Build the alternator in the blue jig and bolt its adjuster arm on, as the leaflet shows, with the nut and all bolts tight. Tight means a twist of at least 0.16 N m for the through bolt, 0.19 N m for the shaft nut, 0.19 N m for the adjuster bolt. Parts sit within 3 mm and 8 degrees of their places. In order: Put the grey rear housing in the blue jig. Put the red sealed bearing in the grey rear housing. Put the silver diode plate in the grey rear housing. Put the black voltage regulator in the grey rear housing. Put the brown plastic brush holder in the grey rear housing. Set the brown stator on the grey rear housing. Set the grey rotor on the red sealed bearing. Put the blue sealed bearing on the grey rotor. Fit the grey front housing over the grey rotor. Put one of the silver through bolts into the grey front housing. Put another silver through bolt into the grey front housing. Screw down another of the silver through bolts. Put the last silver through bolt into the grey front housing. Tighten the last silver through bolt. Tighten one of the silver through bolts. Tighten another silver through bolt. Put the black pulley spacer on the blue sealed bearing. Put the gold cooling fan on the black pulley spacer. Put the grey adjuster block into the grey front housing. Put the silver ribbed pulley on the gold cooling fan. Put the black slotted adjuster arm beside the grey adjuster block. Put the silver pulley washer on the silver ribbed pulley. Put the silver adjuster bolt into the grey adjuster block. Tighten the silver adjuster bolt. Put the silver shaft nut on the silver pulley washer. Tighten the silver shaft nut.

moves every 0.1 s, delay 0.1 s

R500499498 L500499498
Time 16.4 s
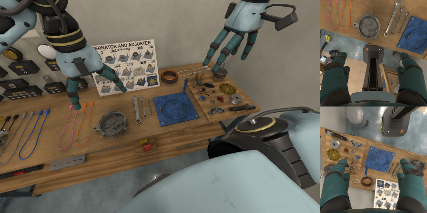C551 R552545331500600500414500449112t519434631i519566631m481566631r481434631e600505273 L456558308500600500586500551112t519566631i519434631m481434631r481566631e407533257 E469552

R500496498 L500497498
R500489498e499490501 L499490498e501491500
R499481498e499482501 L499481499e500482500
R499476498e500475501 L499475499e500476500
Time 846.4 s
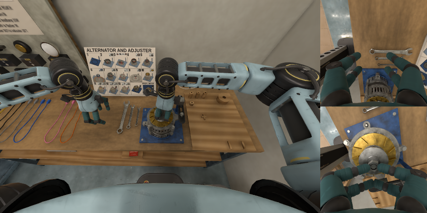C553 R507606316501600500541500591010t519487606i519513607m481505607r481494607e581549300 L437604313500600501501499600055t519535632i519464631m481465631r481535631e379544262 E500554

R491502491499575500500t500501501i500498500m500498499r500502499
R489502493499575500500t500500501i500499500
R488502495499575500500
R488502498499575500500
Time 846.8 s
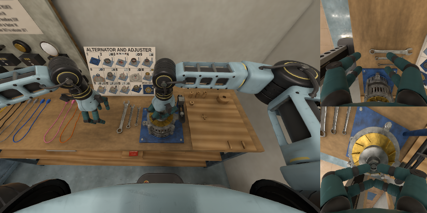C553 R503606313500600499598500518010t519487607i519514607m481506608r481494608e579549301 L437603313500600501501499600055t519535632i519464631m481465631r481535631e379543262 E500554

R488502501499575500500
R489502504500575500500
R490502506500575500500
R492502508500575500500
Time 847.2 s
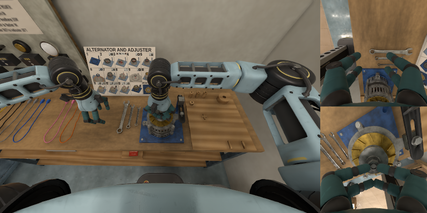C553 R500606314499600499584500446011t519487607i519514607m481506608r481494608e576549302 L437603313500600501501499600055t519535632i519464631m481465631r481535631e379543262 E500554

R494502510499575501500e494497501
R497502511499575501500e495498501
R500502512500575501500
R503502512500575500500
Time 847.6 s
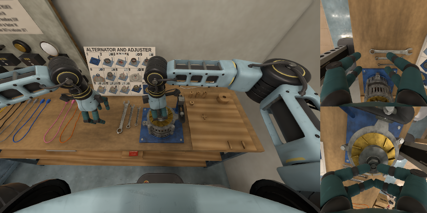C553 R497606317498600500515500401011t519486607i519513607m481506608r481494608e574548302 L437603313500600501501499600055t519535632i519464631m481465631r481535631e379543262 E500554

R506502511500575500500
R508502509500573501500
R509502507500568501500
R509502504500555501500
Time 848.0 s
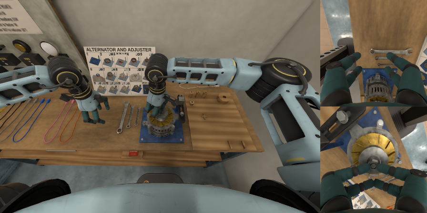C553 R499606321499600501436500423011t519486607i519513607m481506608r481494608e574548302 L437603313500600501501499600055t519535632i519464631m481465631r481535631e379543262 E500554

R507502502500540500500
R505502500500523500500
hold
hold
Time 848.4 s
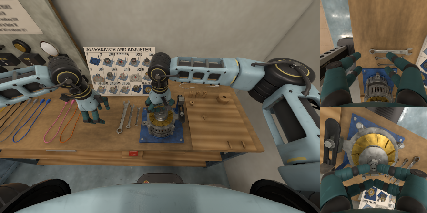C553 R501606322499600502406500466011t519486607i519513607m481506608r481494608e575548302 L437603313500600501501499600055t519535632i519464631m481465631r481535631e379543262 E500554

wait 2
Rt500501500i500499501m500498499r500502499
Ri500499500m500499500r500501500
Rt500499500i500501500m500501500r500499500
Rt500497500i500503500m500503500r500497500
Rt500494500i500506500m500505499r500495499
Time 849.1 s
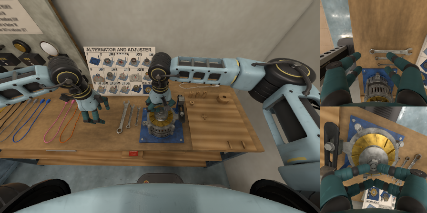C553 R501606322499600501405500469011t519486607i519513607m481507609r481493609e576548302 L437603313500600501501499600055t519535632i519464631m481465631r481535631e379543262 E500554

Rt500490501i500510501m500513500r500487500
Rt500490502i500510502
Rt500496502i500503502
Rt500501501m500505500
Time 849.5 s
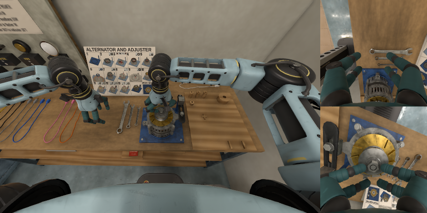C553 R501606322499600502405500469028t519477608i519522608m481516609r481484608e576548302 L437603313500600501501499600055t519535632i519464631m481465631r481535631e379543262 E500554

hold
R500499499500499500500
R499499499500491500500t500501500
R498499498500480500500
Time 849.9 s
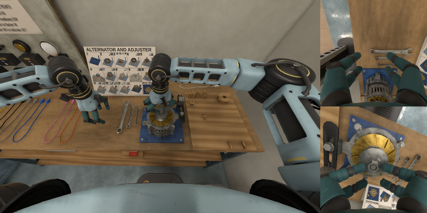C553 R501606322499600502405500468027t519478609i519522609m481521609r481480609e576548302 L437603313500600501501499600055t519535632i519464631m481465631r481535631e379543262 E500554

R495499496500462500500
R493499494501445500500
R493499491501434500500
R494499489501428500500
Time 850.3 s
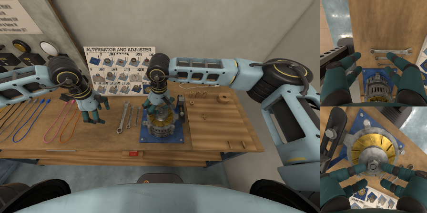C553 R499606321499600501422500437026t519479609i519521609m481521609r481480609e574548302 L437603313500600501501499600055t519535632i519464631m481465631r481535631e379543262 E500554

R496499487500426500500
R499500487500425500500
R502500486500425500500
R504500487500425500500
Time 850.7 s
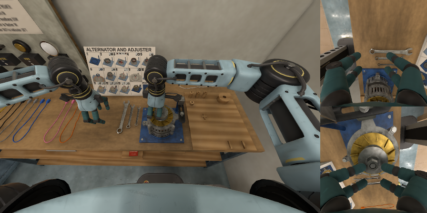C553 R497606318498600500494500400026t519479609i519521609m481521609r481480609e574549302 L437603313500600501501499600055t519535632i519464631m481465631r481535631e379543262 E500554

R507499488500425500500
R509499489500425500500
R511499491500426500500e508497498
R512500493500426500500
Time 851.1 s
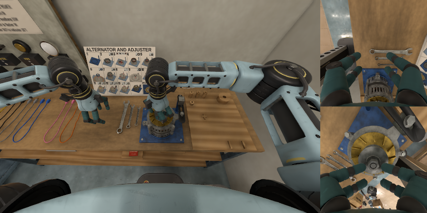C553 R499606314499600499572500430026t519479609i519521609m481521609r481480609e575549302 L437603313500600501501499600055t519535632i519464631m481465631r481535631e379543262 E500554

R514500496500425500500
R514500498500425500500
R514500502500425500500
R513500504500425500500
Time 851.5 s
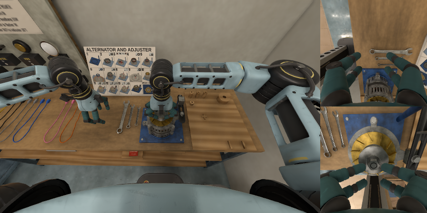C553 R503606313500600498600500508026t519479609i519521609m481521609r481480609e578549301 L437603313500600501501499600055t519535632i519464631m481465631r481535631e379543262 E500554

R511499506500425500500
R509499508500425500500
R507499510500425500500
R505500511501425500500
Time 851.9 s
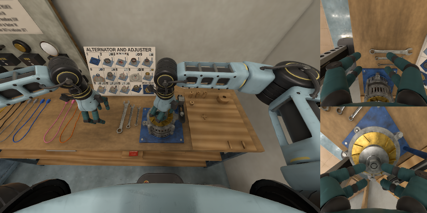C553 R506606315501600499559500580026t519479609i519521609m481521609r481480609e581549300 L437603313500600501501499600055t519535632i519464631m481465631r481535631e379543262 E500554

R502500512501425501500
R500500512500425500500
R497500510500426500500
R495500509500429500500
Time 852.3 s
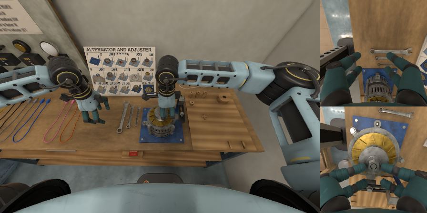C553 R507606319501600500478500598026t519479609i519521609m481521609r481479609e581549300 L437603313500600501501499600055t519535632i519464631m481465631r481535631e379543262 E500554

R494500506501441500500
R495500504501456500500
R497500501501474500500
R499500500500487500500
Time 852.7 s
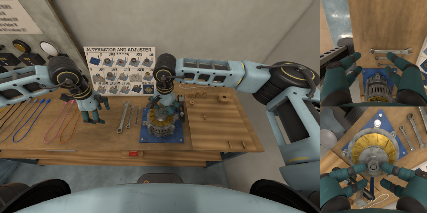C554 R505606322501600501420500560026t519479609i519521609m481521609r481479609e579550301 L437603313500600501501499600055t519535632i519464631m481465631r481535631e379543262 E500554

hold
hold
hold
hold
